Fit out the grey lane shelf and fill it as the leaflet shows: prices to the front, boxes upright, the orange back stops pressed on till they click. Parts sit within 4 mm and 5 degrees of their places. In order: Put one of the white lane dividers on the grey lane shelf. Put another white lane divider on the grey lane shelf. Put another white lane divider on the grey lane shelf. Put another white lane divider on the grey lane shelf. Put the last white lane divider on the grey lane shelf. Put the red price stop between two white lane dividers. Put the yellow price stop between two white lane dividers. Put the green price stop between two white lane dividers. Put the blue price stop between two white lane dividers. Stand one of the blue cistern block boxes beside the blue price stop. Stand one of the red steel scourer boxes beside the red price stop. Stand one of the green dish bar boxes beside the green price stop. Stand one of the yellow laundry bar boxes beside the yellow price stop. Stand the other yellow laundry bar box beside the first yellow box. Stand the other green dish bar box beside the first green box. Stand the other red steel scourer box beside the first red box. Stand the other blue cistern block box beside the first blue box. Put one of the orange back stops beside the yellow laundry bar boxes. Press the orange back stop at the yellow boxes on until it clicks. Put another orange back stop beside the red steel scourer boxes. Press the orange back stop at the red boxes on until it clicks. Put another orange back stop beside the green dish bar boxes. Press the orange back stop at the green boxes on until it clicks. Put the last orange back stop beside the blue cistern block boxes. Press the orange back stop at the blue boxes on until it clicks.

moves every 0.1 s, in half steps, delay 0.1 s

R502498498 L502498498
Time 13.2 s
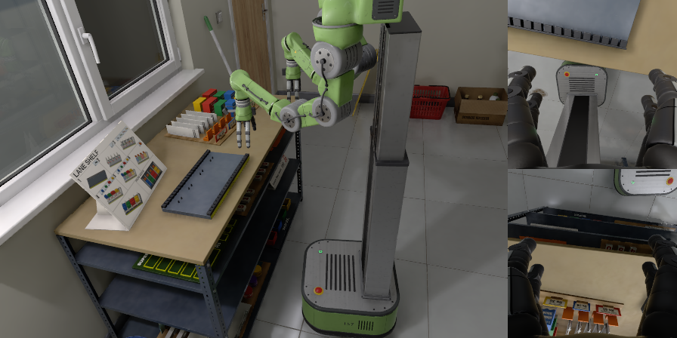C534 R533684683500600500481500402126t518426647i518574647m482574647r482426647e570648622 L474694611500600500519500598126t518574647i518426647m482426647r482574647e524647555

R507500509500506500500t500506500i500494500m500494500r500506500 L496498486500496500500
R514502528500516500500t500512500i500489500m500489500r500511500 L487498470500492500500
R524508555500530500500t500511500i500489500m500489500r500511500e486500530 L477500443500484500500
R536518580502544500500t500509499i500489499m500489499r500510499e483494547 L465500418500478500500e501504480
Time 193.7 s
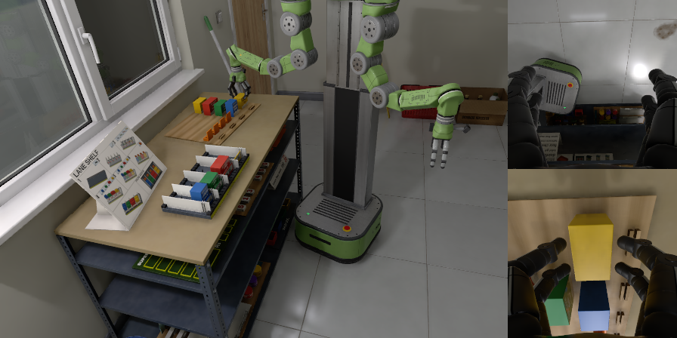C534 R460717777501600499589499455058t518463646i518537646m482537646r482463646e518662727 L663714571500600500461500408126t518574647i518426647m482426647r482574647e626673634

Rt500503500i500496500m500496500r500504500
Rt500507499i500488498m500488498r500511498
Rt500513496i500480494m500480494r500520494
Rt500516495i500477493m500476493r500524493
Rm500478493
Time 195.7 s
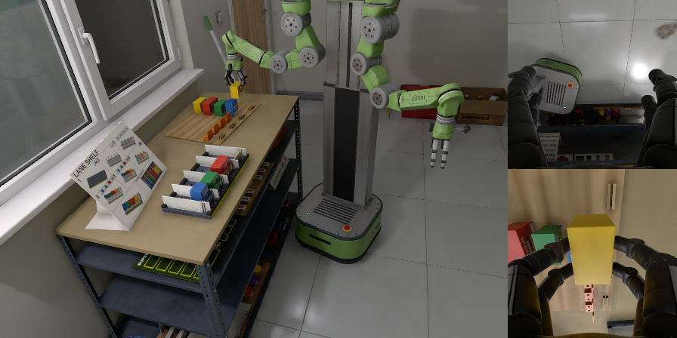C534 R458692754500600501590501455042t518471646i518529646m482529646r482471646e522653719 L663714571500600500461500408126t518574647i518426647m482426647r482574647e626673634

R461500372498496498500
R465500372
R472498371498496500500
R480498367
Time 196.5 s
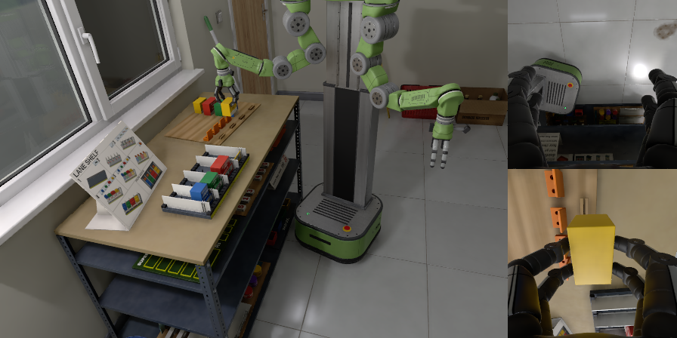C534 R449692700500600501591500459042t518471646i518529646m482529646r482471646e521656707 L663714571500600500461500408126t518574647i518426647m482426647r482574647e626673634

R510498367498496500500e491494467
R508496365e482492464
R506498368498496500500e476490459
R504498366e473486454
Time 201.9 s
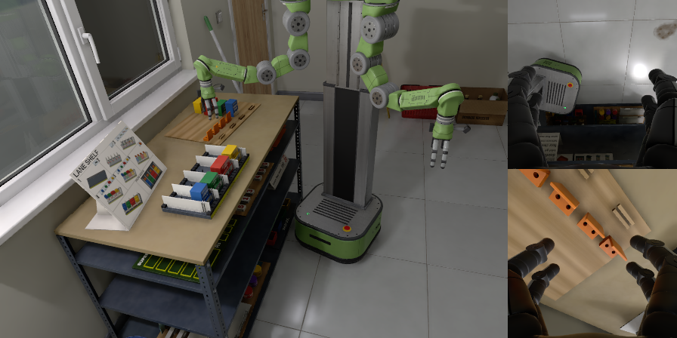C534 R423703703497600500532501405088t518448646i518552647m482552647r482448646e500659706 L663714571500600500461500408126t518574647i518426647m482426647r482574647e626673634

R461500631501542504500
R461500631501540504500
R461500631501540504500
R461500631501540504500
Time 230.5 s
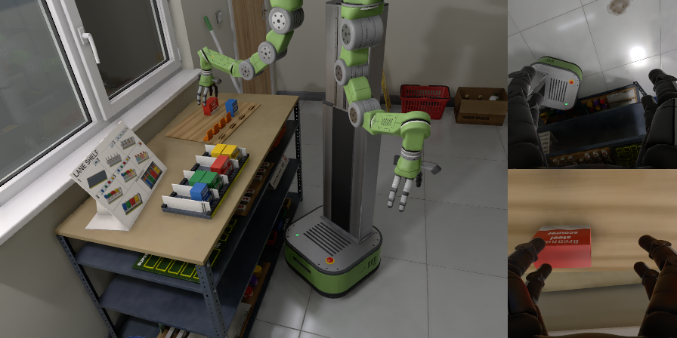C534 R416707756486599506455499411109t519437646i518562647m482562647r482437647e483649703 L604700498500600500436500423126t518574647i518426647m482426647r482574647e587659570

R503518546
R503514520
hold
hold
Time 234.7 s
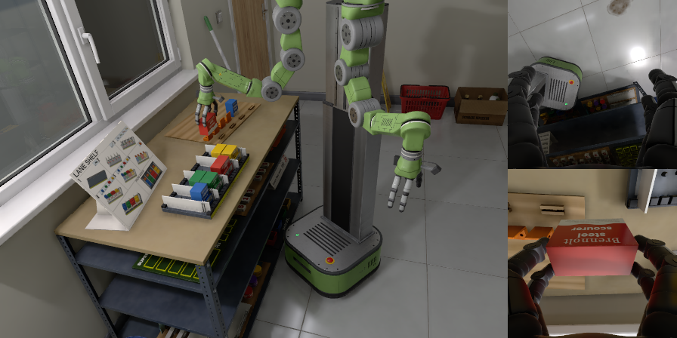C534 R424695665483598508462501408093t519445647i518554647m482554647r482445647e505665665 L604700498500600500436500423126t518574647i518426647m482426647r482574647e587659570

R509486371498496500500
R511486371
R511486371498496500500
R511486373
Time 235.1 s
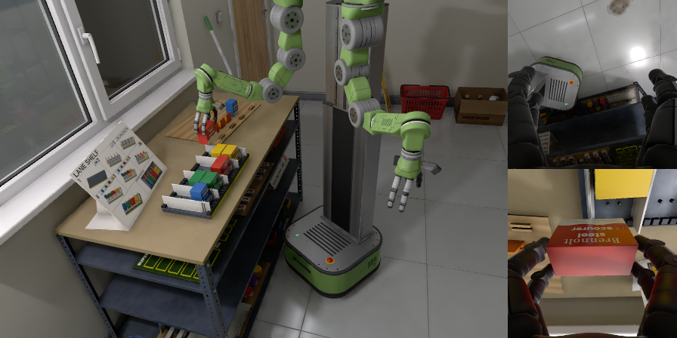C534 R427692638483598508464501407093t519445647i518554647m482554647r482445647e503663658 L604700498500600500436500423126t518574647i518426647m482426647r482574647e587659570

R511486373
R510488375498496498500
R509494385
R509502400
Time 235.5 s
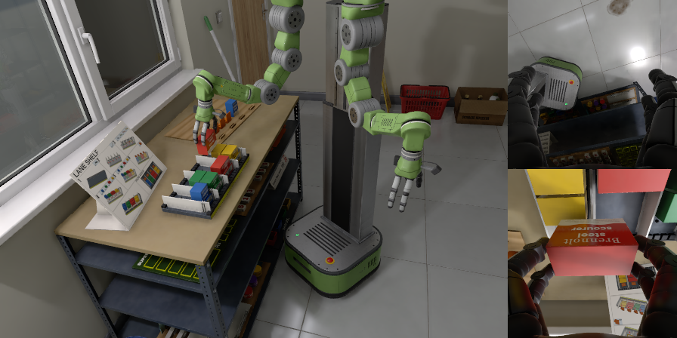C534 R429690611483598508466501406093t519445647i518554647m482554647r482445647e498660647 L604700498500600500436500423126t518574647i518426647m482426647r482574647e587659570

R508512430498498500500
R505518463
R502514488
hold
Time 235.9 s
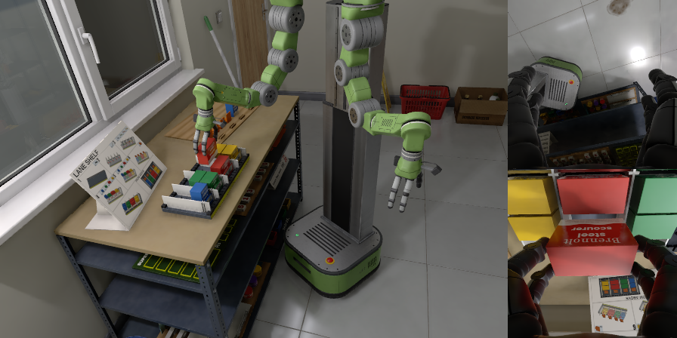C534 R430693598483598508467502406093t519445647i518554647m482554647r482445647e496659640 L604700498500600500436500423126t518574647i518426647m482426647r482574647e587659570

hold
hold
hold
hold
hold
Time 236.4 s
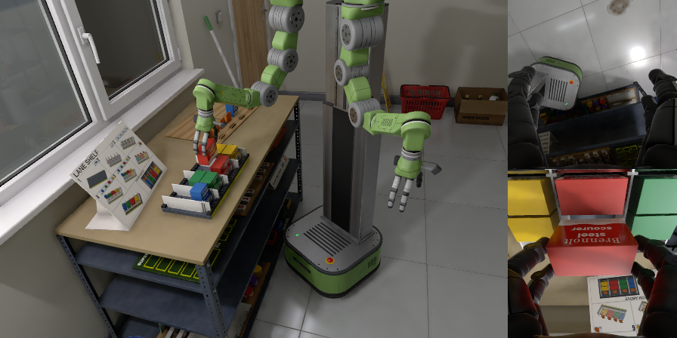C534 R430693598483598507467501406093t519445647i518554647m482554647r482445647e496659640 L604700498500600500436500423126t518574647i518426647m482426647r482574647e587659570

R501498504
hold
hold
hold
R498512502
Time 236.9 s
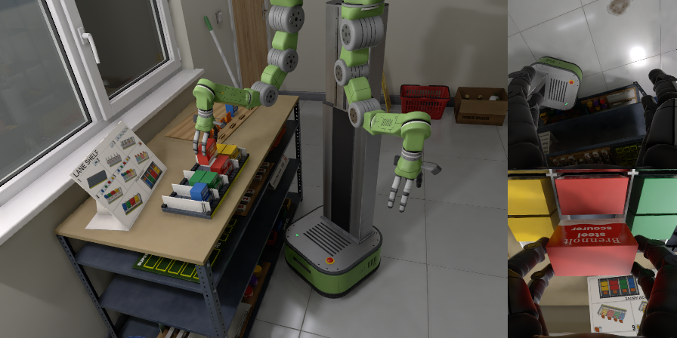C534 R430693598483598507467501406093t519445647i518554647m482554647r482445647e496659640 L604700498500600500436500423126t518574647i518426647m482426647r482574647e587659570

R498526502
R499542504500502498500
R501550504
R500554502
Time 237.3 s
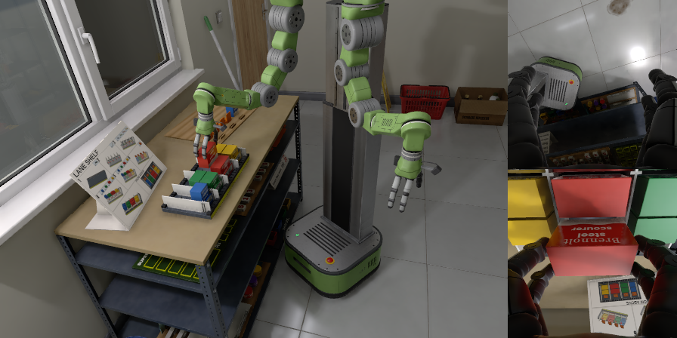C534 R429698598484598507466501406093t519445647i518554647m482554647r482445647e496661640 L604700498500600500436500423126t518574647i518426647m482426647r482574647e587659570

R502554502
R502548502
R501538504
R500526502
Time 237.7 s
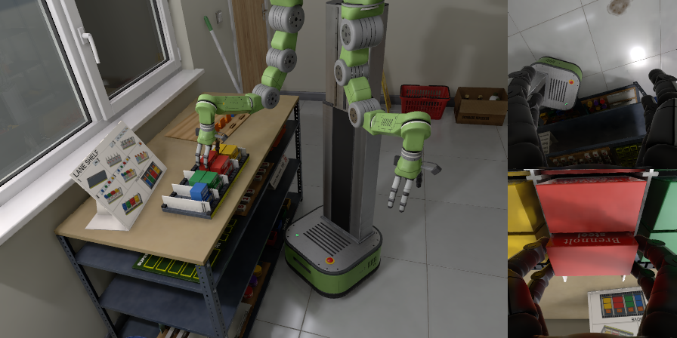C534 R429710599484598507466501406093t519445647i518554647m482554647r482445647e498663642 L604700498500600500436500423126t518574647i518426647m482426647r482574647e587659570

R502518502
hold
hold
R501500504t500511501i500483501m500483501r500518501
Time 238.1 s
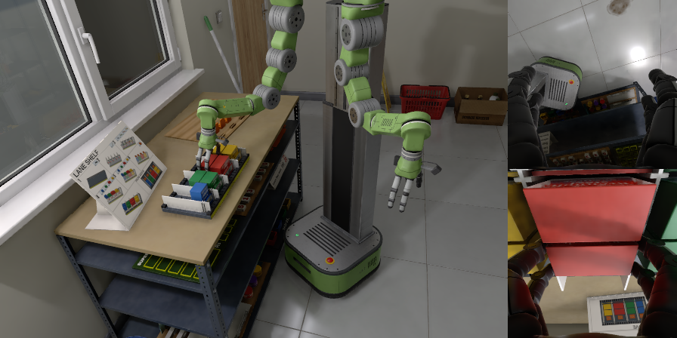C534 R429714598484598507466501406093t519445647i518554647m482554647r482445647e499664642 L604700498500600500436500423126t518574647i518426647m482426647r482574647e587659570

Rt500504501i500494501m500494501r500506501
Rt500499500i500501500m500501500r500499500
Rt500499500i500501500m500501500r500499500
Rt500498500i500502500m500502500r500498500
R500498502t500498500r500498500
R500494502i500501500m500501500
R500478502t500499500r500499500
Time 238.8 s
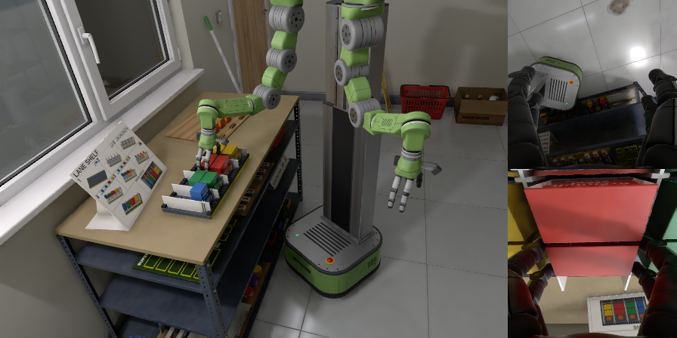C534 R429714599484598507466501406098t519443647i518557647m482557647r482443647e499664642 L604700498500600500436500423126t518574647i518426647m482426647r482574647e587659570

R500458502t500504499i500499499m500499499r500501499
R501428506t500510499i500494499m500494499r500507499
R501410518t500512500i500490500m500490500r500510500
R501426559t500509500i500488500m500488500r500512500
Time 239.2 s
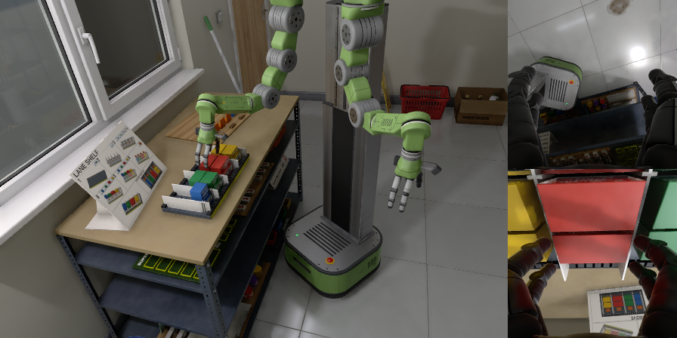C534 R429705599484598507466501406093t519446646i518555647m482555647r482444647e498663642 L604700498500600500436500423126t518574647i518426647m482426647r482574647e587659570

R501458601499502496500t500505500i500495500m500495500r500505500
R501486629497504494500t500503500i500495500m500495500r500504500
R500496634t500493500r500502500
R502500635499504496500t500500501i500488499m500488499r500512499
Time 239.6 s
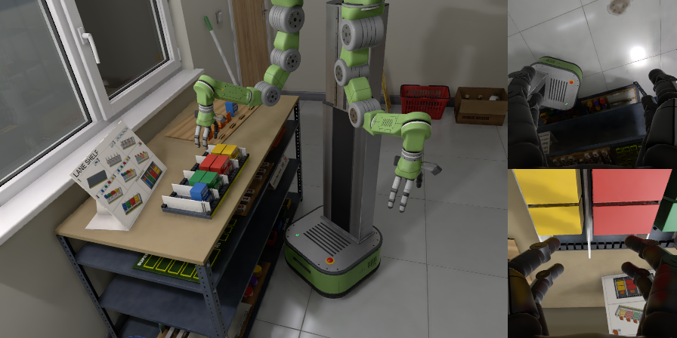C534 R429695616485599505465499406075t519455646i518546647m482546647r482454647e500663649 L604700498500600500436500423126t518574647i518426647m482426647r482574647e587659570

R504500635501504496500t499500500i500498500m500498500r500503500
R504500635501504496500t500505500
R506502635499502496500t500501499i500501500m500501500r500499500
R508500634499502496500t500503500i500502500m500502500r500498500
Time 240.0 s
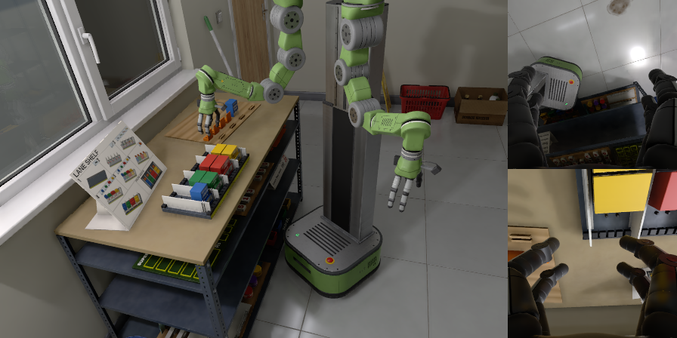C534 R430695643488599504463499407070t518455647i518541647m482541647r482459647e505664659 L604700498500600500436500423126t518574647i518426647m482426647r482574647e587659570

R510500634501504496500r500499500
R512500634501504494500
R514502635499504494500
R518502635
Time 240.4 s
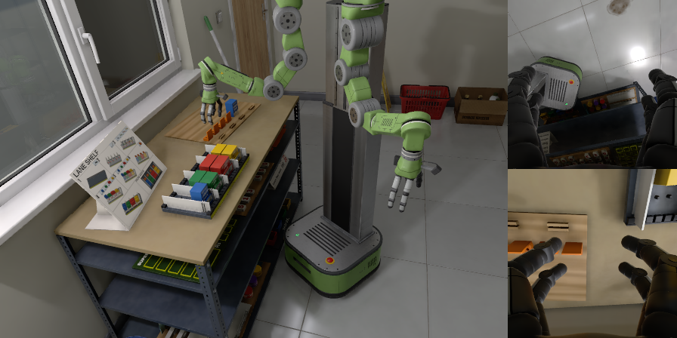C534 R431695670491600503461499408069t518458647i518542647m482542647r482458647e507664666 L604700498500600500436500423126t518574647i518426647m482426647r482574647e587659570

R520500634501502496500
R524500632501504496500
R526498632499504496500
R530500631499504496500
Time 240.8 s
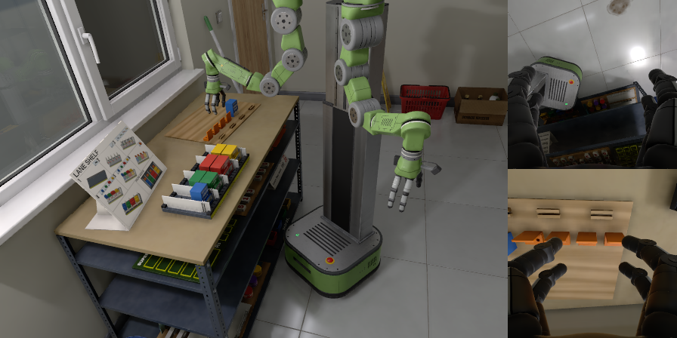C534 R435695697494600502459499409069t518458647i518542647m482542647r482458647e505662673 L604700498500600500436500423126t518574647i518426647m482426647r482574647e587659570

R532500633
R534500630501502496500
R536500630501504496500
R536500630501504496500
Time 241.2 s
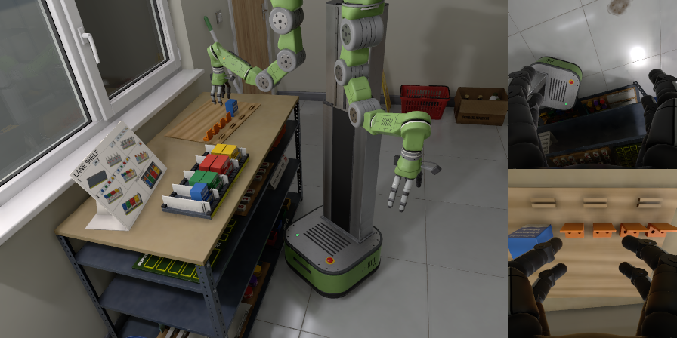C534 R440695724496600500457499410069t518458647i518542647m482542647r482458647e502659683 L604700498500600500436500423126t518574647i518426647m482426647r482574647e587659570

R535506624499502496500
R527530597499502496500
R518554566502502498500
R511560531
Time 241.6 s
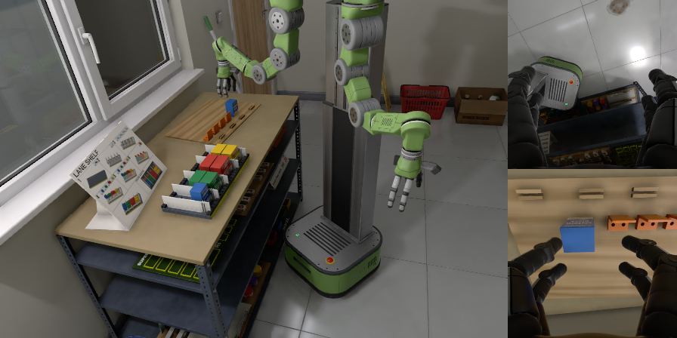C534 R446698748499600499456498410069t518458647i518542647m482542647r482458647e498655695 L604700498500600500436500423126t518574647i518426647m482426647r482574647e587659570

R505546509
R502524500
hold
R502500500
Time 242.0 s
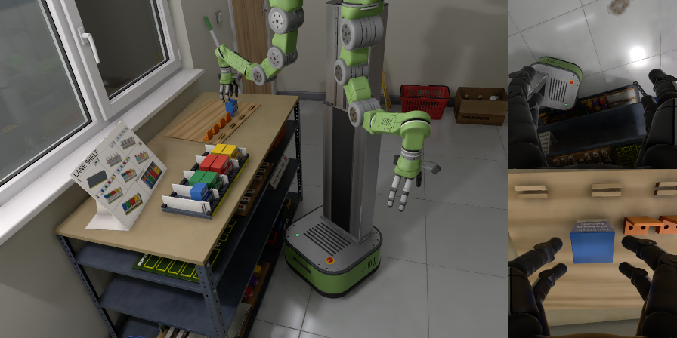C534 R448707752500600499455499411069t518458647i518542647m482542647r482458647e499658696 L604700498500600500436500423126t518574647i518426647m482426647r482574647e587659570

hold
R502502500
R502512498
R503522495
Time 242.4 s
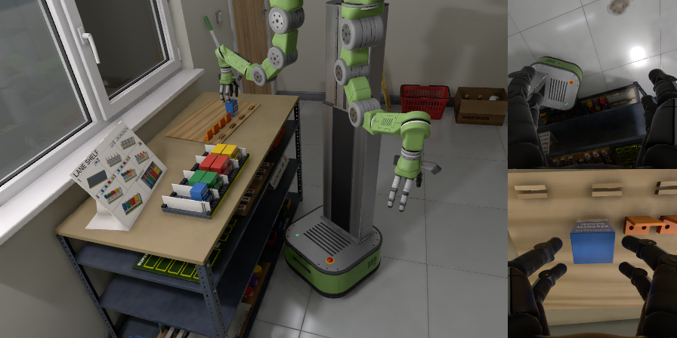C534 R448708752500600500455500411069t518458647i518542647m482542647r482458647e499658696 L604700498500600500436500423126t518574647i518426647m482426647r482574647e587659570

R503528495
R502526498t500503500i500497500m500497500r500503500
R502518500t500508500i500492500m500492500r500508500
Rt500512500i500488500m500488500r500512500
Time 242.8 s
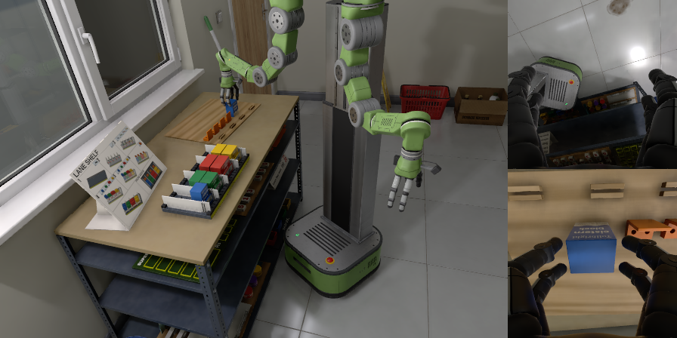C534 R448713751500600500455500411068t518458647i518542647m482542647r482458647e500659695 L604700498500600500436500423126t518574647i518426647m482426647r482574647e587659570

Rt500504499i500494499m500494499r500506499
Rt500509498i500487497m500487497r500513497
Rt500514497i500478495m500478495r500521495
Rt500516496i500477494m500477494r500523494
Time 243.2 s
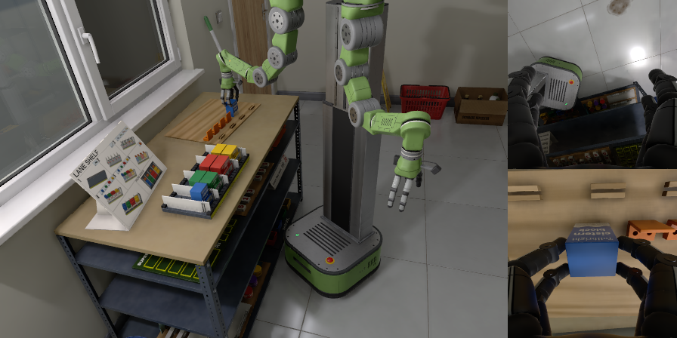C534 R448714752500600500455500411054t518465646i518535646m482535646r482465646e500659695 L604700498500600500436500423126t518574647i518426647m482426647r482574647e587659570

Ri500478495m500478495
hold
R502498498
R504498497
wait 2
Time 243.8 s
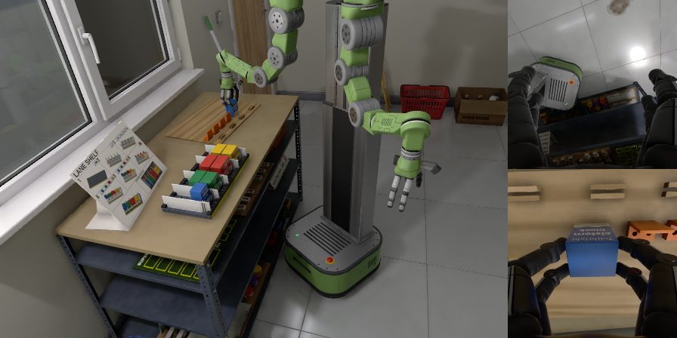C534 R448714751500600500455500411052t518466646i518534646m482534646r482466646e500660695 L604700498500600500436500423126t518574647i518426647m482426647r482574647e587659570

hold
R500476500
R500452498
R498422488
R498406472500498500500
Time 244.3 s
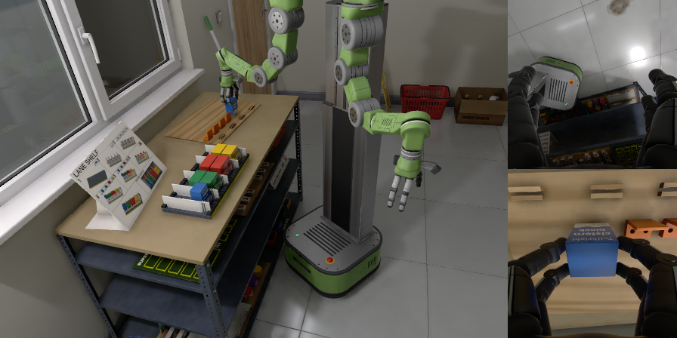C534 R448709751500600500455500411052t518466646i518534646m482534646r482466646e500659695 L604700499500600500436500423126t518574647i518426647m482426647r482574647e587659570

R490412435500496500500
R484438395500494498500
R479464372498492498500
R478482366498492498500
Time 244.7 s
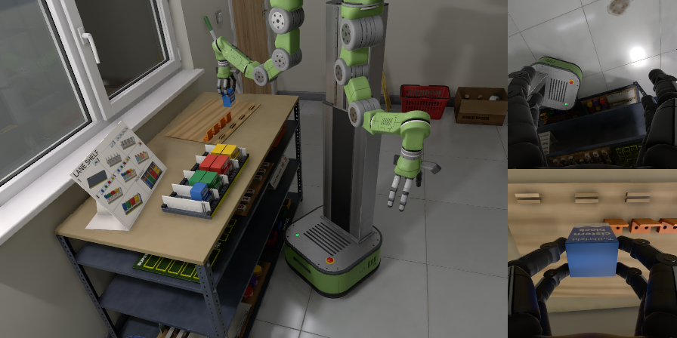C534 R446693739499600501457501410052t518466646i518534646m482534646r482466646e500656689 L604700499500600500436500423126t518574647i518426647m482426647r482574647e587659570

R476490366498492498500
R476494366498492498500
R476494366498492500500
R478494366498492500500
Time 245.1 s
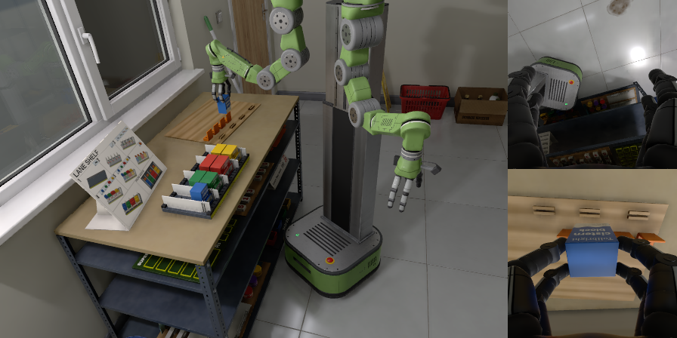C534 R441690711500600501463501407052t518466646i518534646m482534646r482466646e505656677 L604700498500600500436500423126t518574647i518426647m482426647r482574647e587659570

R478492364498490500500
R478494364496490499500
R481494363496492499500
R488494364498492500500
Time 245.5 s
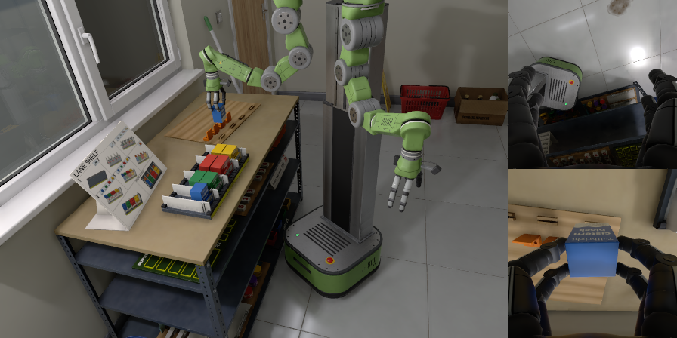C534 R437689683500600501468501405052t518466646i518534646m482534646r482466646e507655669 L604700498500600500436500423126t518574647i518426647m482426647r482574647e587659570

R498492363498492500500
R508492363498492500500
R518492364496492501500
R524492365496490501500
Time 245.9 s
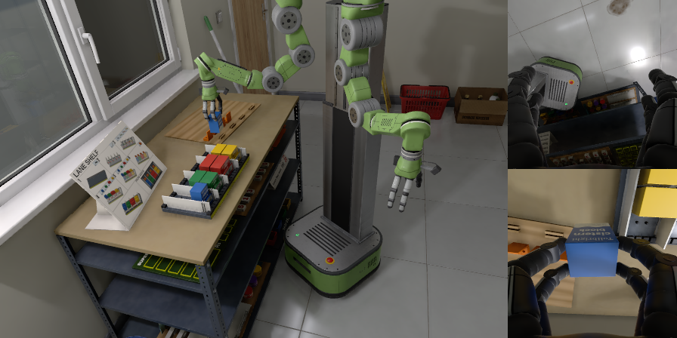C534 R436688655500600501474501404052t518466646i518534646m482534646r482466646e507653663 L604700498500600500436500423126t518574647i518426647m482426647r482574647e587659570

R524492365498490500500
R520492364498492498500
R516492364498492498500
R514492364496492501500
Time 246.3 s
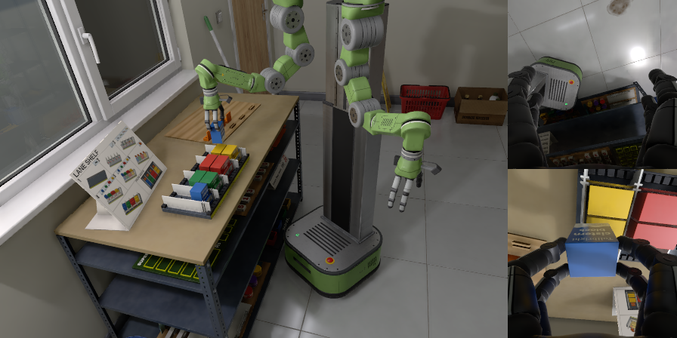C534 R440687627500600501480501402052t518466646i518534646m482534646r482466646e505652656 L604700498500600500436500423126t518574647i518426647m482426647r482574647e587659570

R512492365496492501500
R510492365498492500500
R508490363498492500500
R508490365498492500500
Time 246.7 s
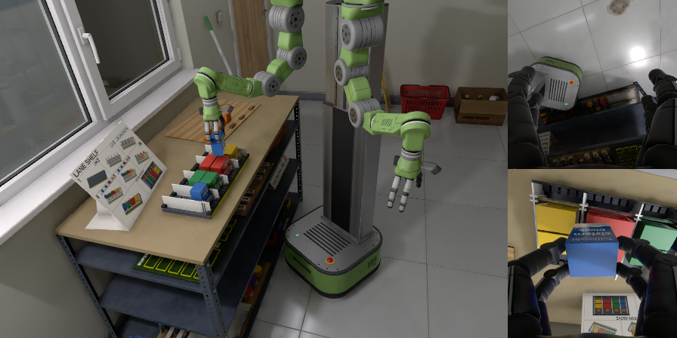C534 R442685599500600501485501401052t518466646i518534646m482534646r482466646e499650643 L604700498500600500436500423126t518574647i518426647m482426647r482574647e587659570

R506490376496492501500
R505490388496492501500
R503492415
R504492443496496501500
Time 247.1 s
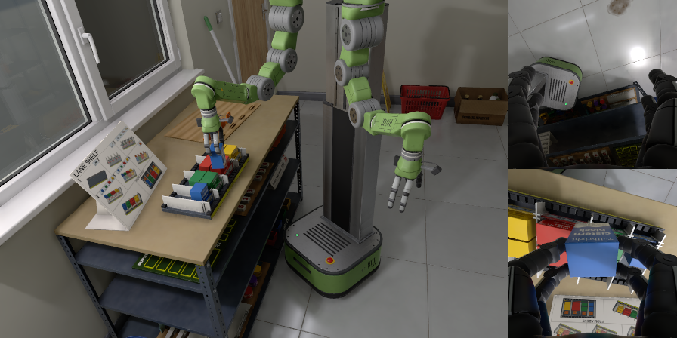C534 R444684573501600501491501400052t518466646i518534646m482534646r482466646e492647626 L604700498500600500436500423126t518574647i518426647m482426647r482574647e587659570

R502494473
hold
R501498504
hold
